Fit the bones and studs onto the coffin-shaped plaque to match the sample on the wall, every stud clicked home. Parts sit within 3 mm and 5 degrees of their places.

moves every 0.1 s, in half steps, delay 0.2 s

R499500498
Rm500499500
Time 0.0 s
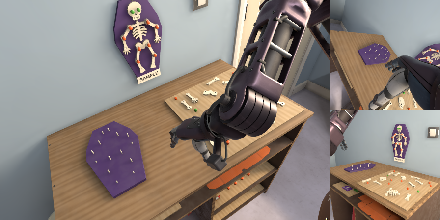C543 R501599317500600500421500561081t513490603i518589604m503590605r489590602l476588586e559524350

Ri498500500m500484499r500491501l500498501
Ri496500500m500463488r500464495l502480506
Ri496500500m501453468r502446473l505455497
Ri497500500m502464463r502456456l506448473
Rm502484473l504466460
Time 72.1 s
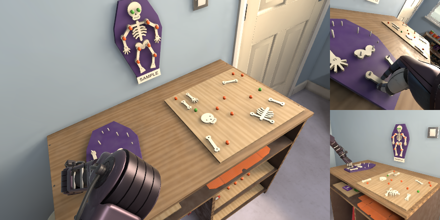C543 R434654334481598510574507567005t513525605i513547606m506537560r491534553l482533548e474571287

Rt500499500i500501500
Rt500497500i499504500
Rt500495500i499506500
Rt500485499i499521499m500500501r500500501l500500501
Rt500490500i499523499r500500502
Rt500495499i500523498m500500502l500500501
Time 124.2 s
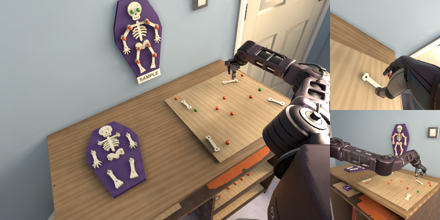C543 R564647456500600500490500599021t512516604i513562605m505537562r491534556l482533550e602606375

hold
R497514499t500504500i499497500
R499528498t500505500i499495500
R499540498t500505500i500495500
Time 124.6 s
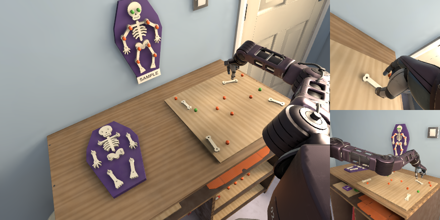C543 R563647456500600500490500599021t512516604i513562605m505537562r491534556l482533550e602606375

R499542498t500505500i500494500
R499530498t500504500i500494500
R499514498t500504500i500494500
Rt500504500i501494500
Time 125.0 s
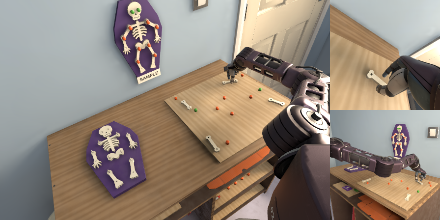C543 R563655457500600500490500599012t513522604i512556606m505537562r491534556l482533550e601608375

Rt500504500i501494500
Rt500504500i501494500
Rt500505500i501494500
R497500499t500502500i500496499
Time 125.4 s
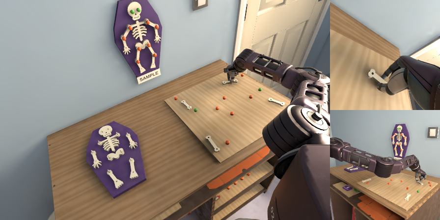C543 R563655456500600500490500599005t513526605i513550606m505537562r491534556l482533550e601609375

Rt500504499i500495498m500500498r500500498l500500498
hold
Ri501496498m500500497r500500497
Rl501500498
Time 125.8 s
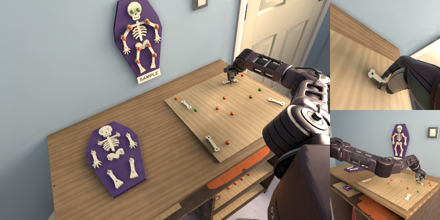C543 R563655457500600500490500599003t513527605i513548606m505537561r491534555l482533550e601609375

hold
hold
R497484499t500503499m500500499r500501499
R497468497
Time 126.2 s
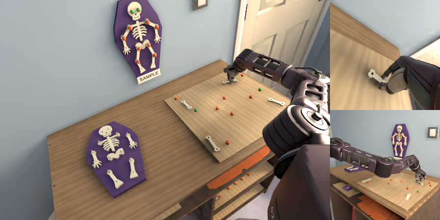C543 R563655457500600500490500599003t512527605i514548605m505537559r492534553l482533547e601609375

R491444492500498500500t501502499i500497499
R482430483500494500500m500500501r500500501e504484501
R452426461500484500500l500500501e506482500
R421434437500474500500i500498500e511466501
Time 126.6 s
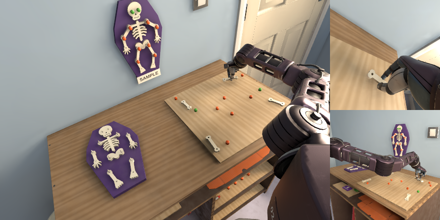C543 R563648456500600500489500599004t513526605i513548605m505537558r492534552l482533547e602607375

R397458419500466500500e506466505
R388482409500462500500e496482508
R382496405498460501500e483496514
R383500407498462501500e475492520
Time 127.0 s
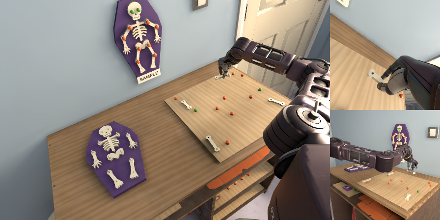C543 R547637444500600501472499596004t513527604i513549606m505537559r492534553l482533548e604601375

R383500407498462501500e472476525
R382500405498460501500e461472531
R382502403498460501500e451476536
R383500407500460500500e439486538
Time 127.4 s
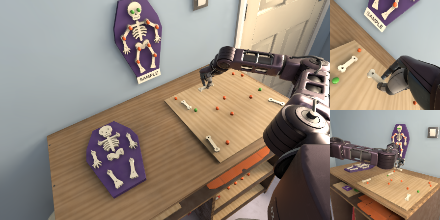C543 R525637426500600501448499585004t513527604i513549606m505537559r492534553l482533548e600599378

R383502407500460500500e428490539
R383498407498460501500e416484539
R384500404498462501500e409482537
R385500406498462501500
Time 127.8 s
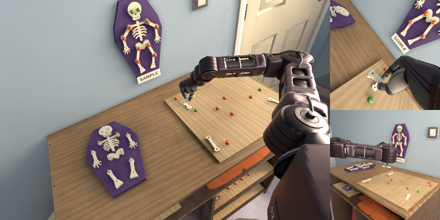C543 R502637408500600501427500568004t513527604i513549606m505537559r492534553l482533548e589595385

R385498406500460500500
R385500408500462500500
R387500407500462500500
R387500407498462501500
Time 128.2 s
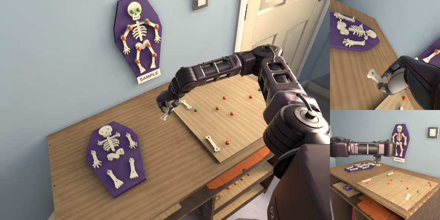C543 R480637390501600500412501547004t513527604i513549606m505537559r492534553l482533548e569591392

R387498407499460503500
R385498408499462503500
R385498406501462502500e377476469
R385500406500462500500
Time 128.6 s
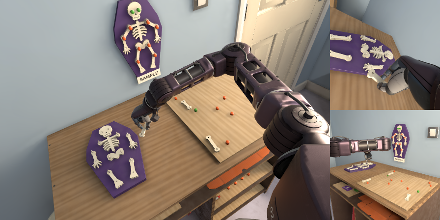C543 R457638373501600500403501523004t513527604i513549606m505537559r492534553l482533548e545586393

R388504409501462502500
R395514413501464502500t499502500i501497499
R418530433501472502500
R446542456499482503500
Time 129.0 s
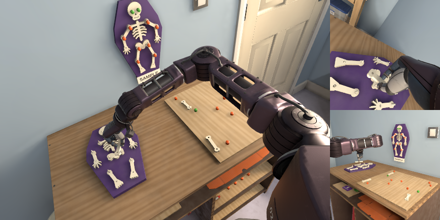C543 R435639355501600500400501497004t513527604i513549606m505537559r492534553l482533548e521583385

R473534479499490503500
R492516494
hold
hold
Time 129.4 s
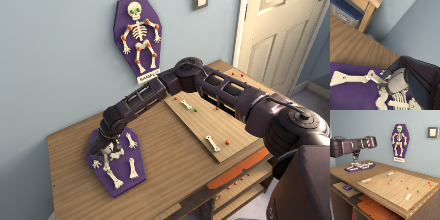C543 R425645347501600500401501485004t512526605i514548606m505537559r492534553l482533548e508586377

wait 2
Rt501503499i500498499
hold
R506500498
hold
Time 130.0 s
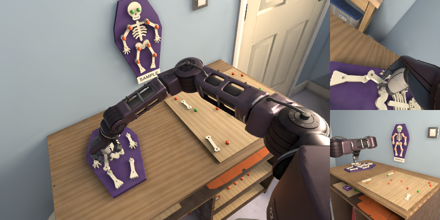C543 R425645347500600500401500485004t512526605i514548606m505537560r492534553l482533548e508586377

hold
R502498499
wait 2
R501500497502504499500
R501504497503508497500
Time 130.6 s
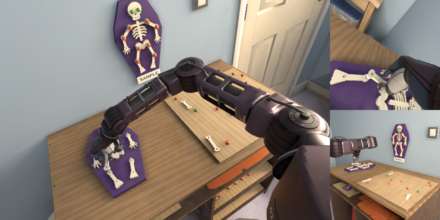C543 R425646347500600500401500485004t512527604i514548605m505537560r492534553l482533548e508586378

R501510496
R499514498501504497500
R501514497
R501510497
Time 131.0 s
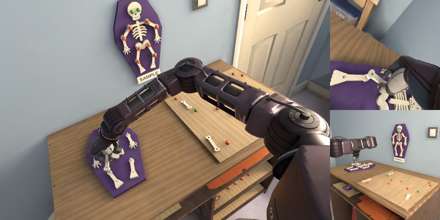C543 R425647347502600501401502489004t512527604i514548605m505537560r492534553l482533548e507586377

R501504497
hold
hold
R501508497
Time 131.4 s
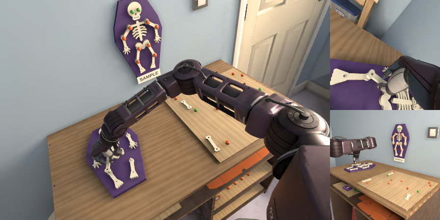C543 R425649347503600501401503489004t512527604i514548605m505537560r492534553l482533548e506587377

R501516497
R501516497
R502508499
R502502499
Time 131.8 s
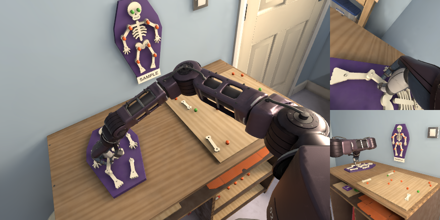C543 R425652347503600501401503489004t512527604i514548605m505537560r492534553l482533548e506589376

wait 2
Ri500498500
Rt500501500i500499500
Rt500499500i500501500
Rt500496500i500503500
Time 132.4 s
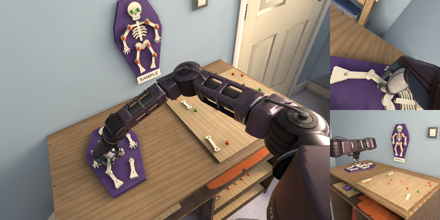C543 R425652347503600501401503489004t512527604i513549606m505537560r492534553l482533548e506589376

Rt500495500i500505500
Rt500489500i499513500m500500501r500500501l500500501
Rt500492500m500500502
Rt500495500r500500502l500500501
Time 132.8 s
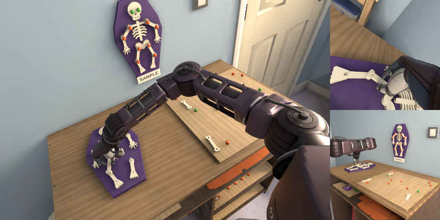C543 R425652347503600501401503489010t512522605i513552606m505537560r492534553l482533548e506589376

Rl500500501
Rm500500501
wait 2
R501496497
R501482497
R504462499500498500500
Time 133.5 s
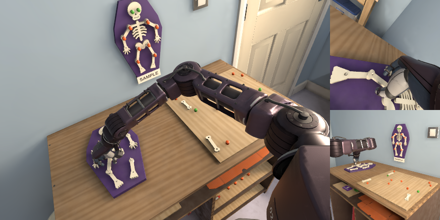C543 R425652347503600501401503489022t512516605i513563606m506537562r492534555l482533550e506589376

R516442512e522470516
R534432527500494500500
R563442556500490500500
R588462581500486500500
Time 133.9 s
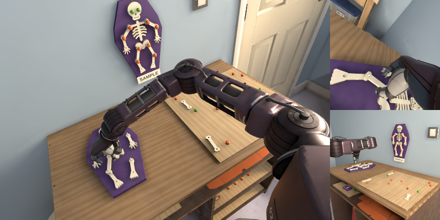C543 R426646348503600501401503488022t512516605i513563606m506537562r492534555l482533550e508586378

R606482597500486500500
R609494600498484501500
R608498598498484501500
R609500600500484500500
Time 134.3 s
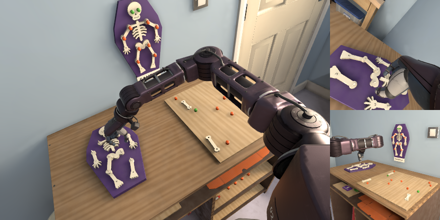C543 R441638362502600501402502481022t512516605i513563606m506537562r492534555l482533550e526584388

R609500600500484500500
R609500600500484500500
R609500600499484498500
R609500600499484498500e582514493
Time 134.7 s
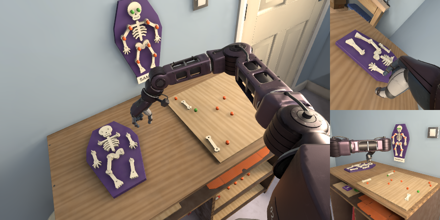C543 R462637382501600501404501470022t512516605i513563606m506537562r492534555l482533550e549587393

R609500600500484500500e570518491
R607502601500484500500e558518490
R607512601500484500500
R600524592500486500500
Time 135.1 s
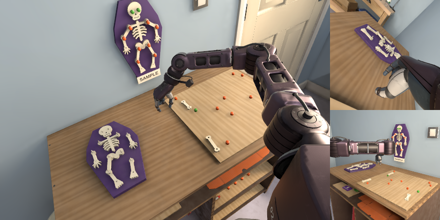C543 R483637401500600501408500460022t512516605i513563606m506537562r492534555l482533550e567590393

R577540572500490500500
R550548547499492498500
R524538522501496497500
R508520506
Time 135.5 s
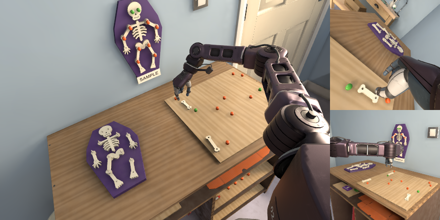C543 R502642419499600500412499452022t512516605i513563606m506537562r492534555l482533550e573592391

R500506500
hold
hold
hold
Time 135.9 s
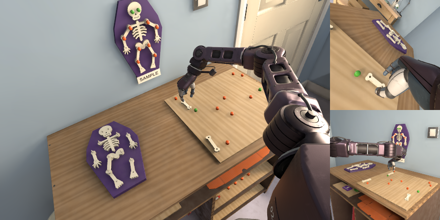C543 R506647422500600500413500450022t512516605i513563606m506537562r492534555l482533550e572592392

hold
hold
R499498496
R496498495
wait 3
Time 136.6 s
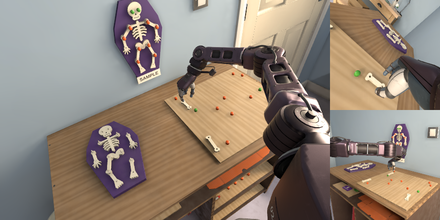C543 R505647422500600500413500450022t512516605i513563606m506537562r492534555l482533550e572592392

R494512495t500506500i500493500
R492526494
R492540494i500493500
R494542495t500505500i500493500
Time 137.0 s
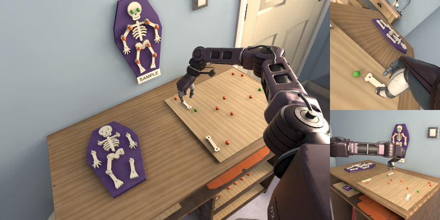C543 R504648421500600500413500450017t512518605i513560606m506537562r492534555l482533550e572592392

R497530497500500500500t500505500i500493500
R499514498i501493500
Rt500505500i501493500
Rt500505500i501493499
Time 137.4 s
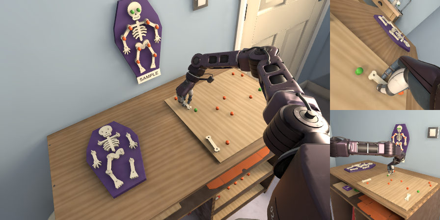C543 R503655421500600500413500450007t512525605i513551606m506537562r492534555l482533550e569592392

Rt500505500i501492499
Rt501504499i501493498
Rt501504498m500500498r500500498l501500499
Rm500500497l501500498
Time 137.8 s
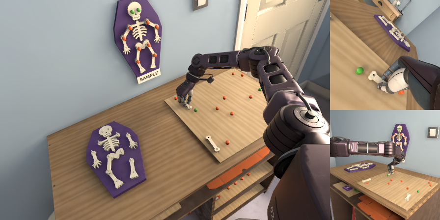C543 R504655421500600500413500450003t512527605i513548607m506537562r492534555l482533550e569592392

Ri501495498r500500498
hold
hold
hold
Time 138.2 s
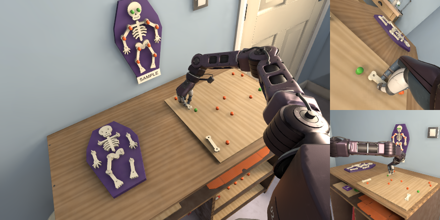C543 R504655421500600500413500450004t513526604i513547606m506537559r492534553l482533548e569592392

R499486496
R499472496t500504499i500496499m500500499r500500499l500501499
R496450495
R486436490500504500500
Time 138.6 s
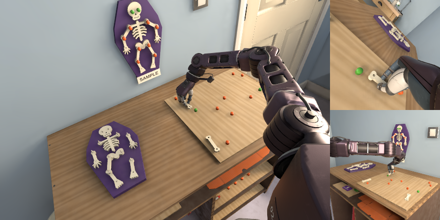C543 R503654421500600500413500450003t513526604i514547606m506537559r492534553l482533548e569592392

R456428474500512500500
R424432457500520500500m500500501l500499501
R395452440500526500500t501503500r500500501
R385476433500530500500
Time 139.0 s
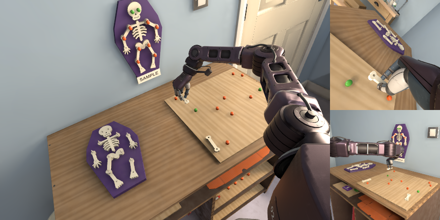C543 R496640417500600500410500457004t512526604i513547606m506537558r492534552l482534547e570591392

R380492431498532501500
R378498431498534501500
R377500429500534500500
R377498429501534502500
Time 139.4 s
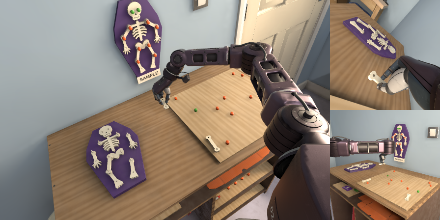C543 R473637404501600499403500477004t513526605i513547606m506537559r492534553l482533548e558588394

R380498431501532502500
R377500429501532502500
R378502431501532502500e383476467
R378502431501534502500
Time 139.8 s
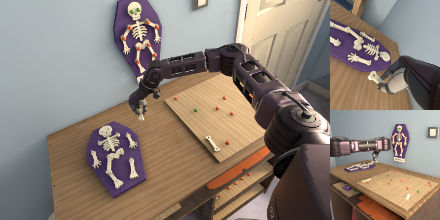C543 R452637393500600499400500496004t513526605i513547606m506537559r492534553l482533548e544587393

R379498433503534501500
R380502433502534499500
R383508434500534500500
R390520438501530502500e387506407
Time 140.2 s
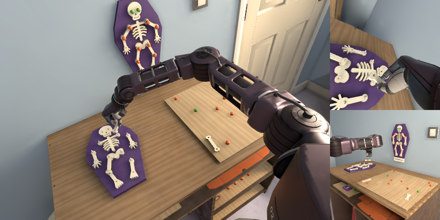C543 R428637380500600499402500518004t513526605i513547606m506537559r492534553l482533548e520583385

R418534452503524501500e409518417
R449540470503516501500
R477530488
R493516498
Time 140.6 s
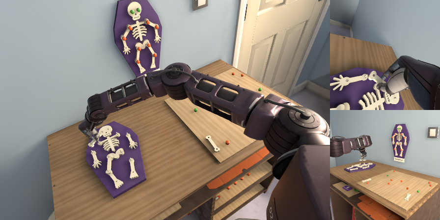C543 R408642369500600499407501535004t513526605i513547606m506537559r492534553l482533548e498584369

hold
hold
hold
hold
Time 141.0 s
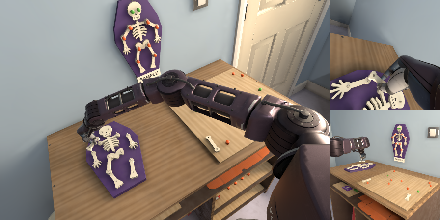C543 R407645368500600499407500537004t513526605i513547606m506537559r492534553l482533548e495587365

hold
R504498499
hold
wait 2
R504506499501498497500
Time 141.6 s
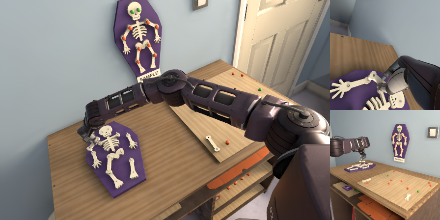C543 R407646368500600499407500537004t513526605i513547606m506537559r492534553l482533548e495587365

R504514499500498494500
R501516497
R499512498
R501508497
hold
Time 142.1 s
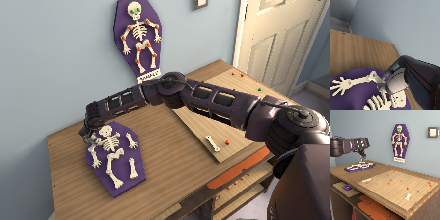C543 R407648368503600499407503536004t513526605i513547606m506537559r492534553l482533548e494589364

hold
R502498499
hold
R502502499
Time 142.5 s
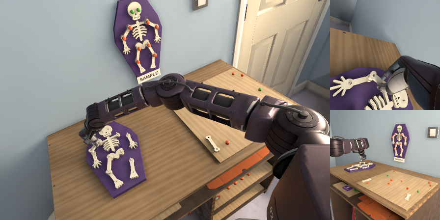C543 R407649368503600499407503536004t513526605i513547606m506537559r492534553l482533548e494590363

R501510497499500498500
R501514497
R501512497
hold
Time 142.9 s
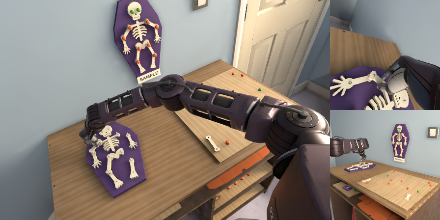C543 R407651368503600499407504536004t513526605i513547606m506537559r492534553l482533548e493590363

hold
hold
Rt500502499i500498499
Rt501500500i500499500
Rt500498500i500502500
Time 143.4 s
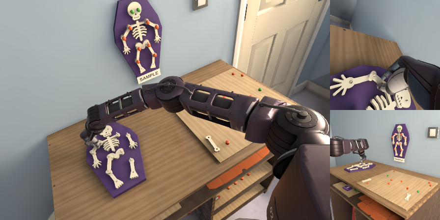C543 R407652369503600499407504537004t513526605i513547606m506537559r492534553l482533548e493591362

Rt500496500i499504500
Rt500490500i499513499m500500501r500500501
Rt500487499i499517499m500500502l500500501
Rt500492499r500500502
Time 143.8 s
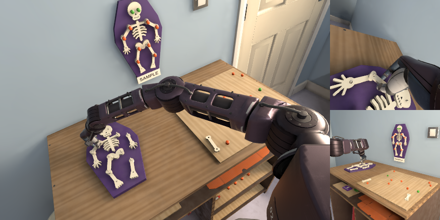C543 R407652369503600499407504536007t513524605i513549606m506537559r492534553l482533548e493591362

Ri500507500m500500502l500500501
Rl500500501
Rt500501500
R502490499
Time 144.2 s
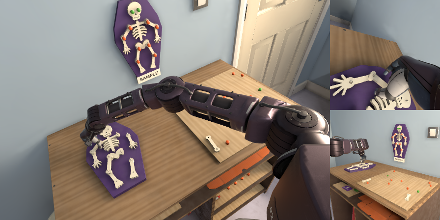C543 R407652369503600499407504536025t513513604i512565605m506537562r492534555l482533549e493591362

R502474499
R509454501498498501500
R522436504498494501500
R554434512500484500500e553456561
R594448525500472500500e595460590
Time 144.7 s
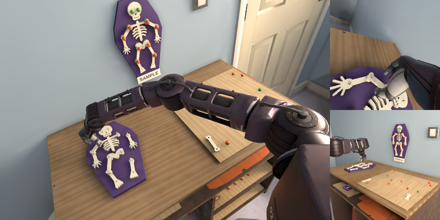C543 R407648369503600498407504536025t513514604i512565606m506537562r492534555l482533550e494589364

R623472533498464501500e623478600
R637488537498460501500
R639496536498458501500
R639498536498458501500
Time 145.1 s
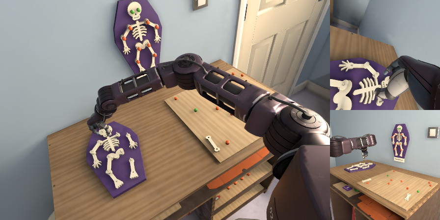C543 R426638374502600499402503518024t513514604i512565606m506537562r492534555l482533550e517582383

R639500536498458501500
R639500536500458500500
R637500537500458500500
R637500537500458500500
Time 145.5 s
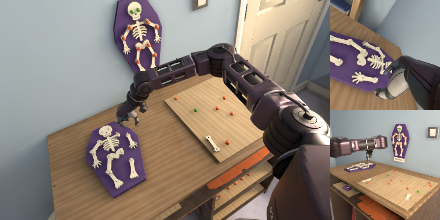C543 R449637380502600499400501494024t513514604i512565606m506537562r492534555l482533550e537585391

R637500537498456501500
R637500537498456501500
R637500537499458498500e603526480
R637500537499458498500e593534475
